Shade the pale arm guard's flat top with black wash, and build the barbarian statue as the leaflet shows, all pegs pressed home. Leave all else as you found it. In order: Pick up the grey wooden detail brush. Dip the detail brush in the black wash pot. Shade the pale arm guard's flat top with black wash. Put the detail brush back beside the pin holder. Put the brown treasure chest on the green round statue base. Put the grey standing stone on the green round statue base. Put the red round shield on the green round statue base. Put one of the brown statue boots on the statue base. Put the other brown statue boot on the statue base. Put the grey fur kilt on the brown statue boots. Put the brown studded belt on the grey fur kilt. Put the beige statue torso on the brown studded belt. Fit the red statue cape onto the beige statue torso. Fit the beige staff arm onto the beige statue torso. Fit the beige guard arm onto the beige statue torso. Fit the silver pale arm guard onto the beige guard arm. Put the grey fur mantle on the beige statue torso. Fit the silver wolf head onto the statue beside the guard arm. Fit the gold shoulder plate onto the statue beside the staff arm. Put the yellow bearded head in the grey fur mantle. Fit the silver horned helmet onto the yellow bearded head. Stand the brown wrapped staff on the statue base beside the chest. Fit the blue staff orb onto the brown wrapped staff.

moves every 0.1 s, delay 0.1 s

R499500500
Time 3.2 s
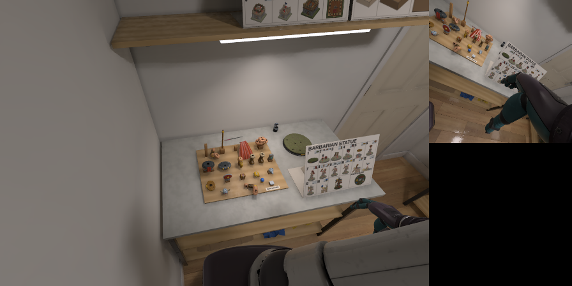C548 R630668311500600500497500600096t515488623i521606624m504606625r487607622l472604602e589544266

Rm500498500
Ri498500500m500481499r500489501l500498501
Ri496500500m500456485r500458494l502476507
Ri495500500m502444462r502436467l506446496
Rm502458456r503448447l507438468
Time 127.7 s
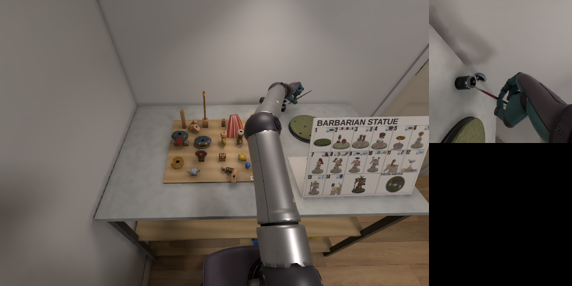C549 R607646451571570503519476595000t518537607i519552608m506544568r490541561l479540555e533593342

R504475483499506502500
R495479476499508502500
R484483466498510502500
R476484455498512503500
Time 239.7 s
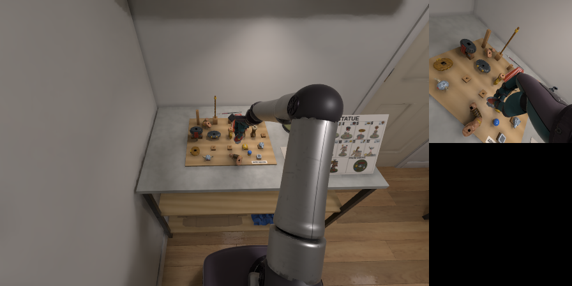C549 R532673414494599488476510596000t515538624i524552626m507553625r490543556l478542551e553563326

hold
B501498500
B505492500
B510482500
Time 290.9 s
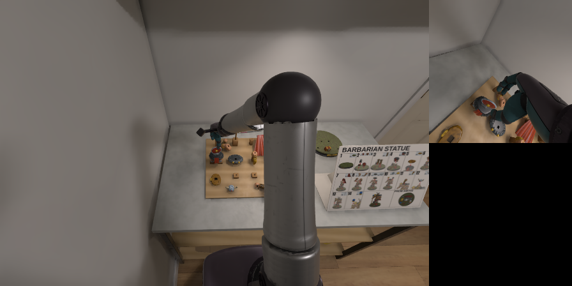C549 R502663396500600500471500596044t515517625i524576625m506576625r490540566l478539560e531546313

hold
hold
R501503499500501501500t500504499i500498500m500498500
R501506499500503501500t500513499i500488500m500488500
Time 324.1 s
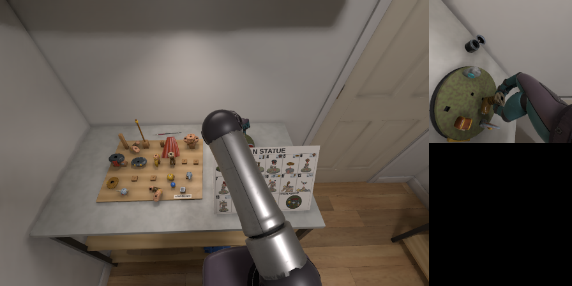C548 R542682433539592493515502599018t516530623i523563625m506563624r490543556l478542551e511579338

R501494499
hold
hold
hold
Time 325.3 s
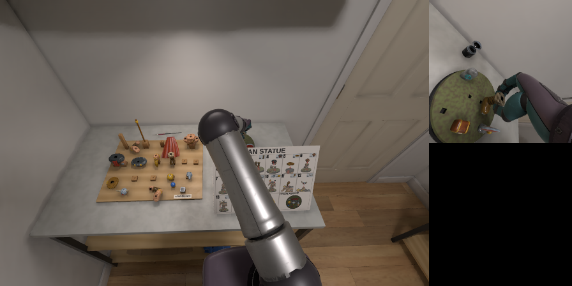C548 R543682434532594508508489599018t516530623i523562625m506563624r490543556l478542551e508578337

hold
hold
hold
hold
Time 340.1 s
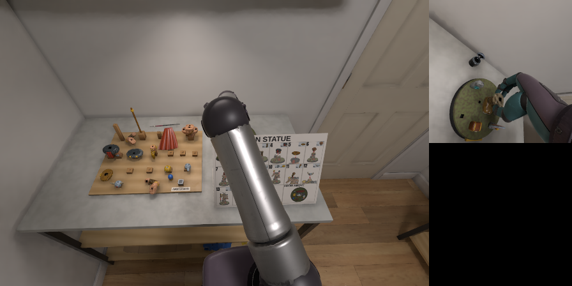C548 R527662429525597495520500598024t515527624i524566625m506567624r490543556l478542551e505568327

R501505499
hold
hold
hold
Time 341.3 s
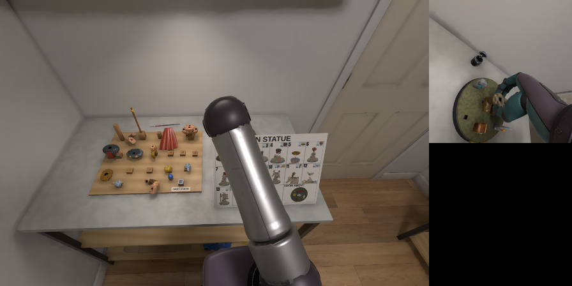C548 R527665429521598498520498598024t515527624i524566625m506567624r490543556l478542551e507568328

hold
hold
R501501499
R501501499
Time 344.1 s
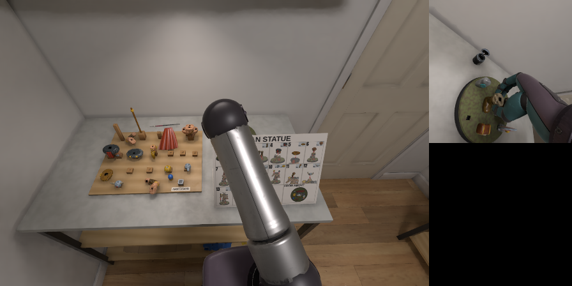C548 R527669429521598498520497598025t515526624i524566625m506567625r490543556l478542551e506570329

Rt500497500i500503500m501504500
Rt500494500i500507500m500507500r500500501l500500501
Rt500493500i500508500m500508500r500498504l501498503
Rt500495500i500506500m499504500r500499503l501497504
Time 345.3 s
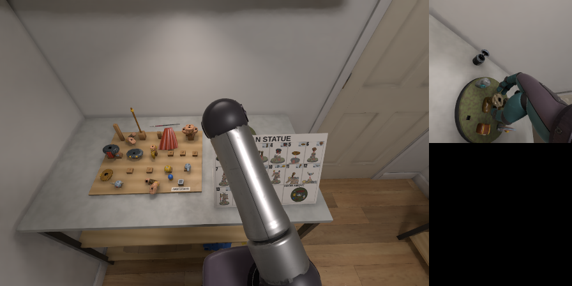C548 R526665429521598498520497598042t515519624i523575625m506575625r490541565l479539558e506568327

R482458496499497497500
R472460492499497495500
R461472486498496495500
R451485481498496494500
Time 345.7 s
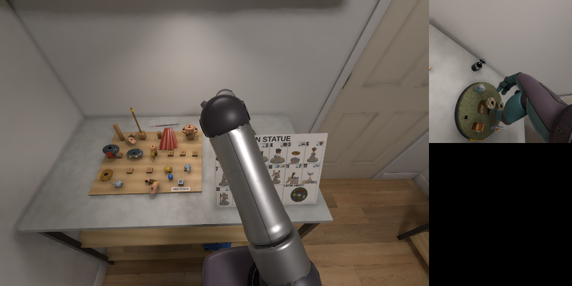C548 R518653427525597498517498599042t515519624i523575625m506575625r490540566l478539560e502562321

R445495477498496494500
R440500474499496494500
R438502473499495494500
R437503472499495494500
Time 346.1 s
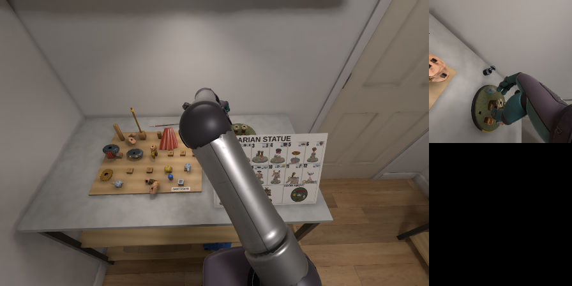C548 R501652421531595498512498599042t515519624i523575625m506575625r490540566l478539560e491563313

R438503472499495494500
R438503472499495493500
R438503473499495493500
R437503473499495493500
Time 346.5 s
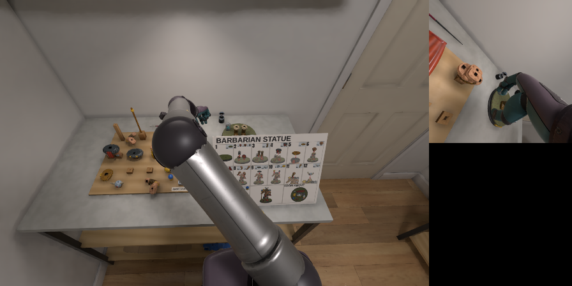C548 R480654414538592499506499600042t515519624i523575625m506575625r490540566l478539560e480568308

R437503473499496494500
R439503473499496494500
R443503475499496495500
R451503477499496495500
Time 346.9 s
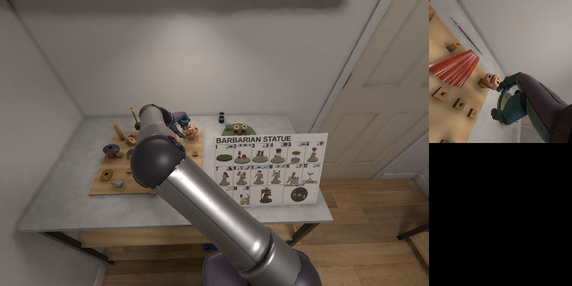C548 R459655406545589500501499600042t515519624i523575625m506575625r490540566l478539560e471574303

R463501483499497496500
R475500488
R486500493500499499500
R493500495500499499500
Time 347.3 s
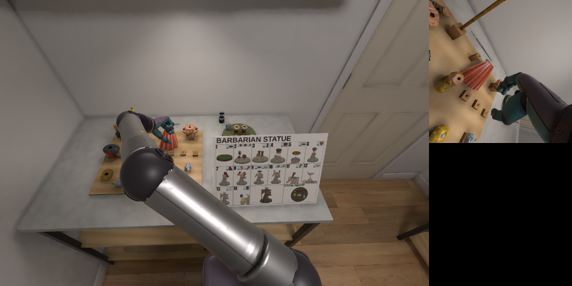C548 R447656401549587500498501600042t515519624i523575625m506575625r490540566l478539560e468578301

hold
hold
hold
hold
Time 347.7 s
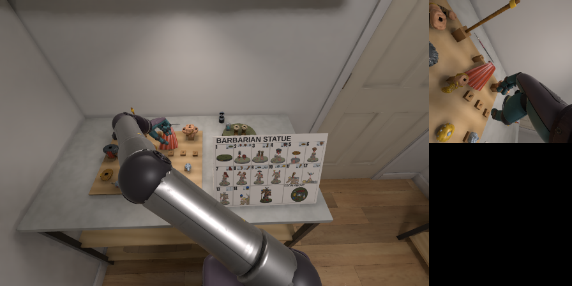C548 R445656400550587501497501600042t515519624i523575625m506575625r490540566l478539560e468578301

B500504500
B500512500
B500523501
B500533501
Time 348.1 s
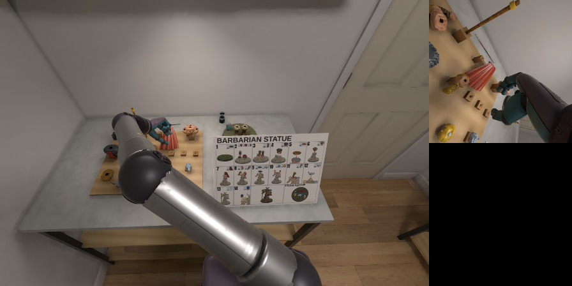C548 R441656400550587501497501600042t515519624i523575625m506575625r490540566l478539560e463579301

R499499499 B500543502
B500550502
B500555502
B501558502
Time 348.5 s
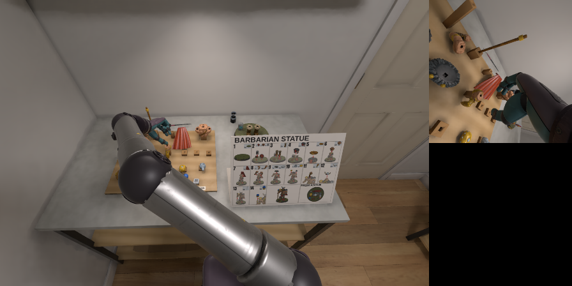C548 R437658395550587501497501600042t515519624i523575625m506575625r490540566l478539560e460580296

B501559502
B500558502
B500555502
B500550502
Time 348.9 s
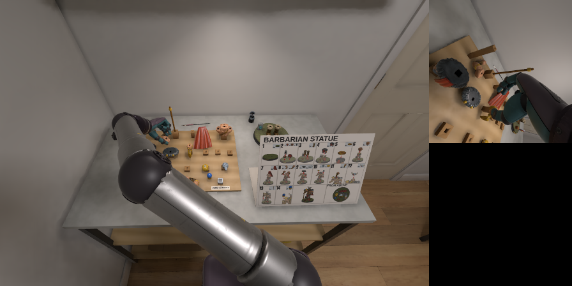C548 R437656397550587502496501600042t515519624i523575625m506575625r490540566l478539560e458578298

B500543501
B500534501
B500524501
B500513501
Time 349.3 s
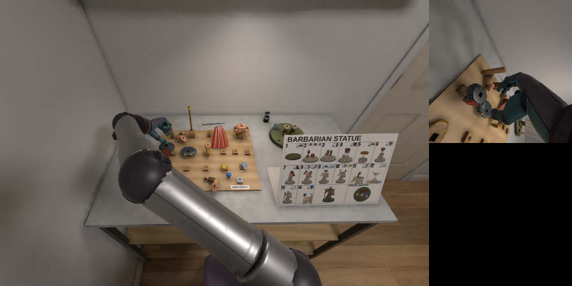C549 R444659394550587501496501600042t515519624i523575625m506575625r490540566l478539560e466581295

hold
hold
hold
hold
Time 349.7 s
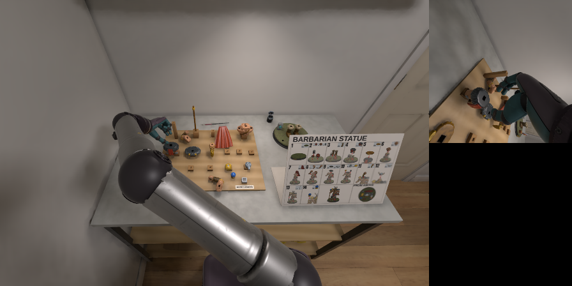C548 R446653397550587501497501600042t515519624i523575625m506575625r490540566l478539560e468575298

hold
hold
hold
R501503499t500495500i500505500m500505500
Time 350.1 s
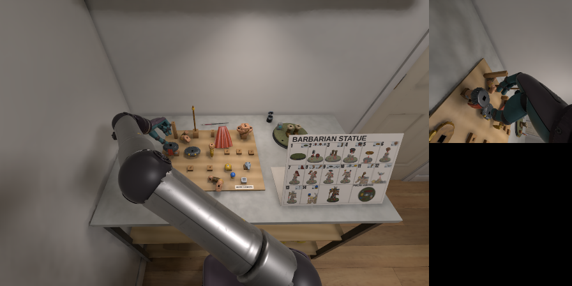C548 R445653397550587501497501600042t515519624i523575625m506575625r490540566l478539560e468575298

R502508500t500489500i500511500m500511500
R502518501
R503525501500501500500
R503528501
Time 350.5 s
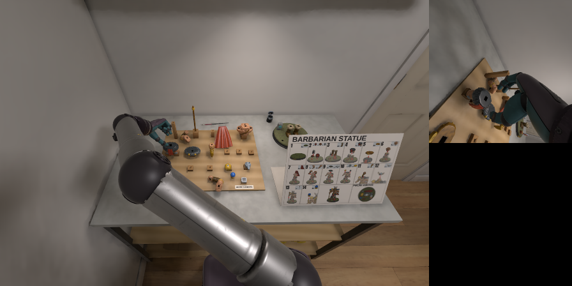C548 R445662398550587501497501600061t515509624i523585625m506585625r490540566l478539560e466583300

R502527501
R502522500
R501516499
R501510499
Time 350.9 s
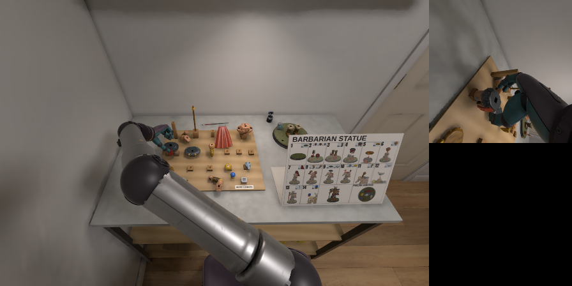C548 R445666397550587500498501600063t515508624i523586625m506586625r490540566l478539560e465583300

R501506499
hold
hold
hold
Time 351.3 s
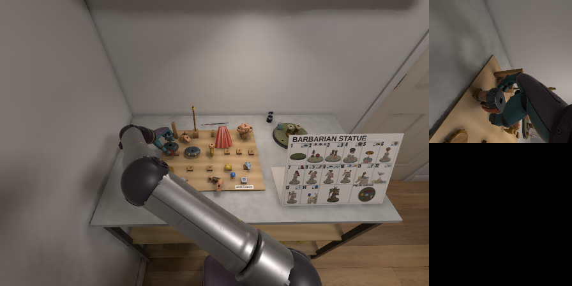C548 R445668397550587501498501600063t515508624i523586625m506586625r490540566l478539560e465584301

hold
Rt500507500i500495500m500495500
hold
Ri500495500m500495500
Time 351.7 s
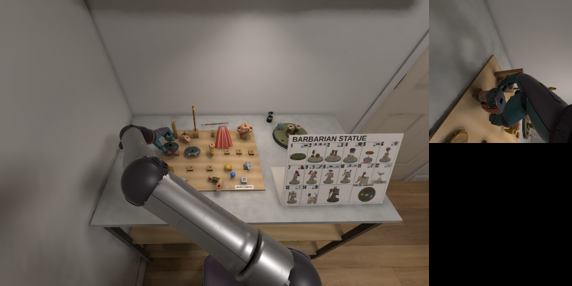C548 R445668397550587501498501600058t515510624i523583625m506584625r490540566l478539560e465584301

Rt500504500i500495500m500495500
Rt500504500i500495500m500495500
Rt500499500i500495500m500495500
Ri500501500m500495500
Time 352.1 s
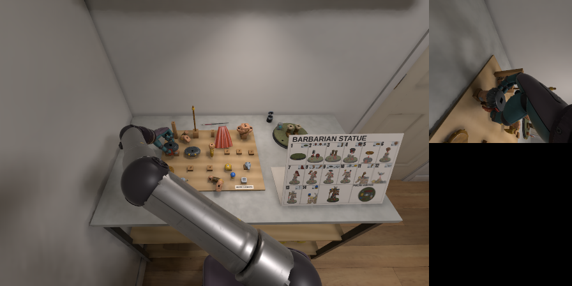C548 R445668397550587501498501600049t515514624i524579625m506578625r490540566l478539560e465584301

Rt500501500i500499500m501500500
Rt501512499i500496499m500498499r500500499l501500499
Rt501521497i499491499m500494498r500500497l501500497
Rt502524495i499488498m499490497
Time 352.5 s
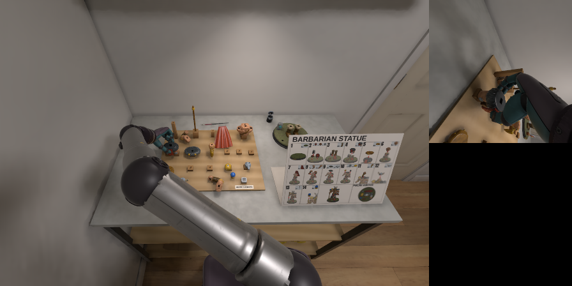C548 R445668397550587501498501600047t515516624i524578625m506576625r490540565l479539559e465584300

Rt502523496r500500497
Ri499486498m500488497r500500497l501500498
Rl501500498
Rt502523495i499487498r500500497l500500498
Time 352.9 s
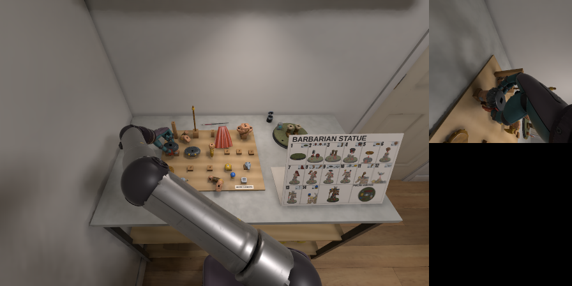C548 R445668397550587501498501600045t515516624i524577625m506575625r490540561l479540556e465584301

Rm500490498r500500497l500500498
R501496499
R501490499r500501497l500501498
R502480499
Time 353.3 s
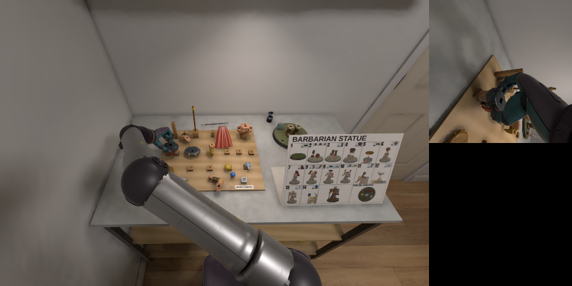C548 R445668397550587500498501600045t515516624i524577625m506576625r490540559l479540554e465583300

R502468499
R509460500r500501499l500501499
R520456503
R535461506
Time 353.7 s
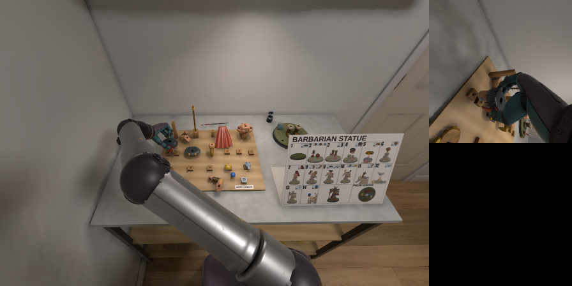C548 R448656398550587501498501600045t515516624i524577625m506576625r490542557l478541552e468576299

R550472510r499501499l500501499
R560483511
R566489513
R569491513
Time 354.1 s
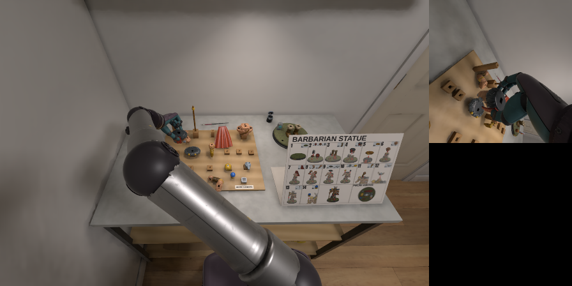C548 R463649401550587501498501600045t515516624i524577625m506576625r490542556l478542551e474566299

R571491513
R572491513
R571491513501499500500
R571492514
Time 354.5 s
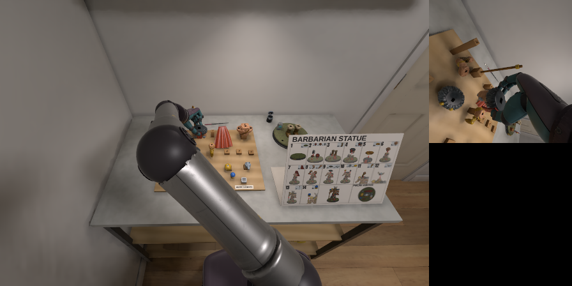C548 R486652407550587501498501600045t515516624i524577625m506576625r490542556l478542551e482564303

R571492514
R571492513
R571491513
R571491513
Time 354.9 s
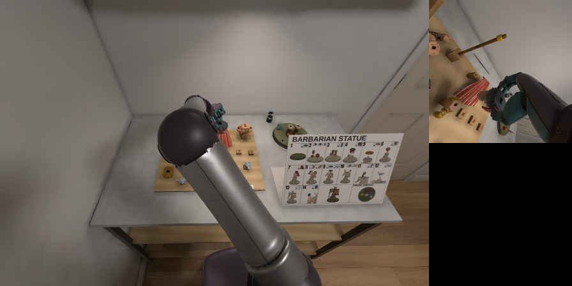C548 R509649412550587501497500600045t515516624i524577625m506576625r490542556l478542551e491559307

R571491514
R571492514
R571492513
R571492513
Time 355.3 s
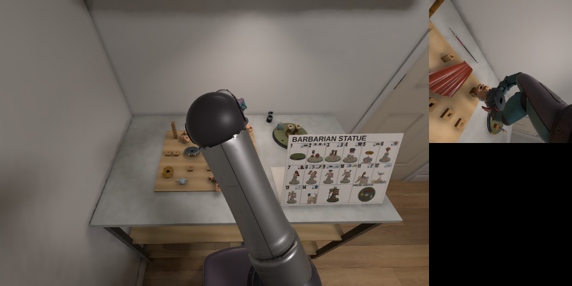C548 R532647417550587501497500600045t515516624i524577625m506576625r490542556l478542551e504556313

R571491513t503523495m500489497r500501500
R571491514
R571491514
R571492513500499500500
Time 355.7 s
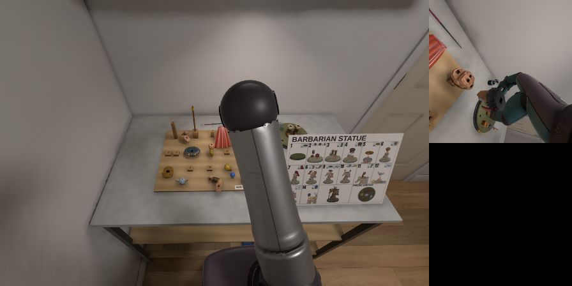C548 R556644422550587501497500600045t516516624i524577625m507575625r490543556l478542551e519555319

R572492513
R571491513
R570491513
R565494512
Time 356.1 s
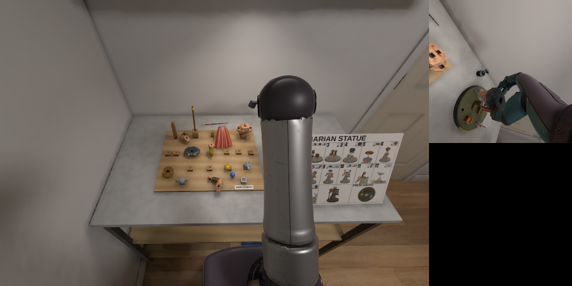C548 R582641428550587501496501600045t516516624i524577625m507575625r490543556l478542551e537557323

R558499510
R544509508
R528524505
R514532502
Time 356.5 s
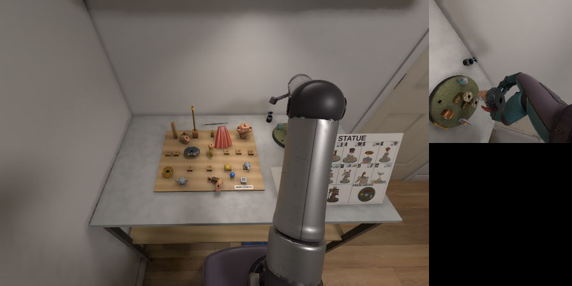C548 R597643431550587501496501600045t516516624i524577625m507575625r490543556l478542551e549562327

R505531500
R501523499
R500514499
R500508499
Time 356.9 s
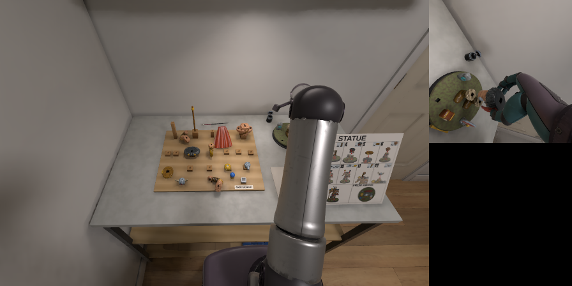C549 R599653432550587502496501600045t516516624i524577625m507575625r490543556l478542551e549566330

hold
hold
hold
hold
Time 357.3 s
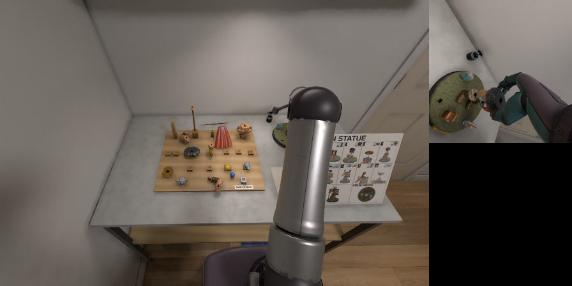C548 R599654432550587502496500600045t516516624i524577625m507575625r490543556l478542551e549566330

hold
R499499499
hold
hold
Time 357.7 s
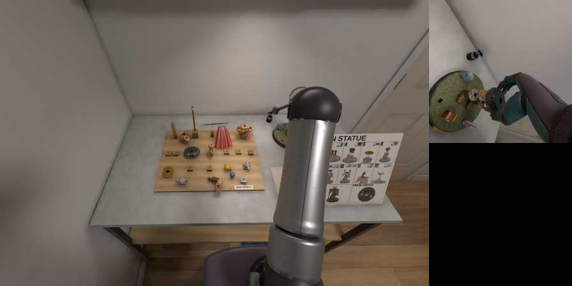C548 R599654432550587502496500600045t516516624i524577625m507575625r490543556l478542551e549566330

R499500499500499500500
R499501499
R500502499500498500500t501523495
R500502498
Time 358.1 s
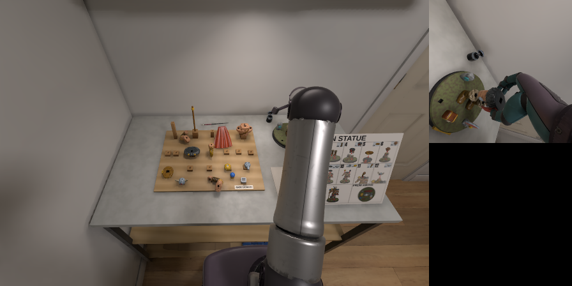C548 R599655432550587502495500600045t516516624i524577625m507575625r490543556l478542551e550566330

R500502498
R500502499
R500502499
R500502499
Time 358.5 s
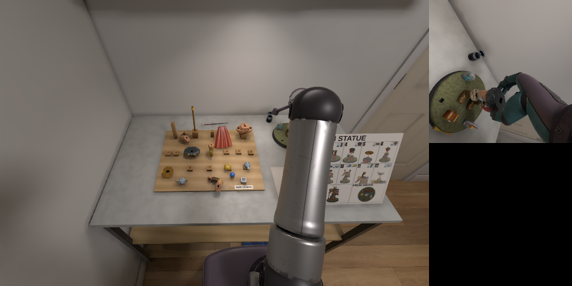C548 R599656432550587503494500600045t516516624i524577625m507575625r490543556l478542551e550566330

R500502499
hold
R500502499
hold
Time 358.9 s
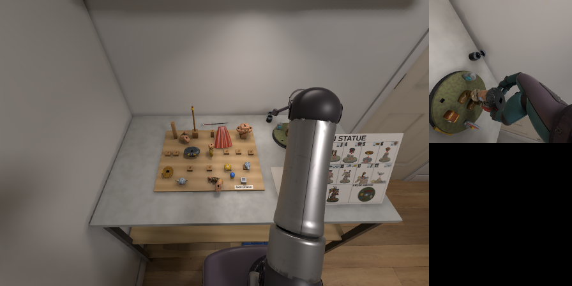C548 R599657432550587503494500600045t516516624i524577625m507575625r490543556l478542551e550567331

R500503499
R500504499
R500505499
R500504499
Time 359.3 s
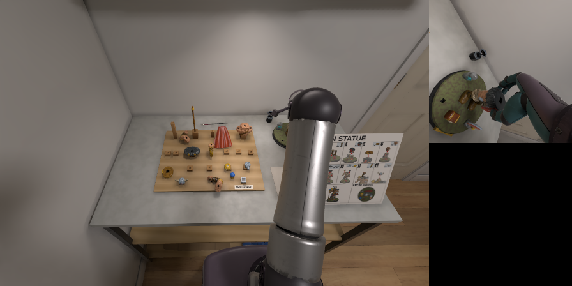C548 R599658432550587503494500600045t516516624i524577625m507575625r490543556l478542551e550568331

hold
R500502499
hold
R500502499
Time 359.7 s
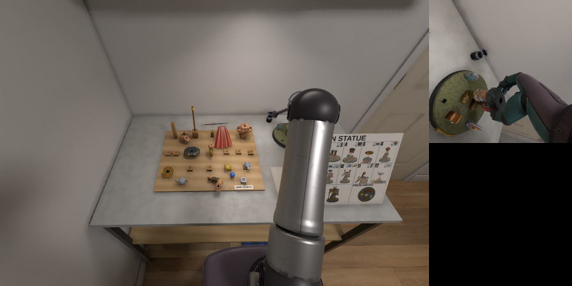C548 R599659432550587503494500600045t516516624i524577625m507575625r490543556l478542551e550568332

R499502499
hold
hold
R500502498
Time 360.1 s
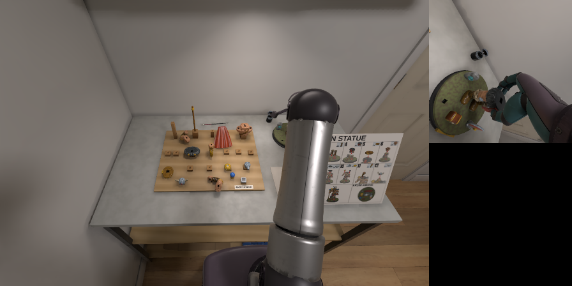C548 R599659432550586503494500600045t515516624i524577625m506575625r490543556l478542551e550568332

R500499499
hold
hold
hold
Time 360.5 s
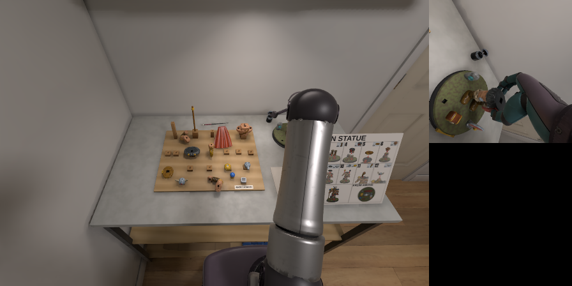C548 R599659432550587503494500600045t515516624i524577625m506575625r490543556l478542551e550568332

hold
hold
Rt502521496i498489498m500490497
Rt501510499i499495500m500496499
